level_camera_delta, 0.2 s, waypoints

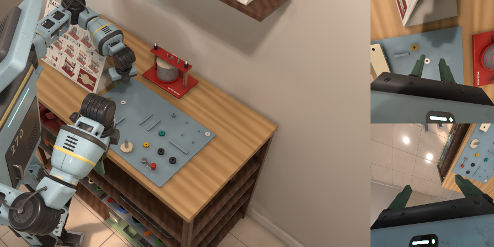R -186 1052 737, 0 100 1, 15 -1 99, 110. L -214 1340 1320, -13 96 26, 89 0 45, 36. Base. Camera 1450, 4 77 63, 100 -5 0

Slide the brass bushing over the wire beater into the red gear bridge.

R500500500 L460527489497485499500 B500500500
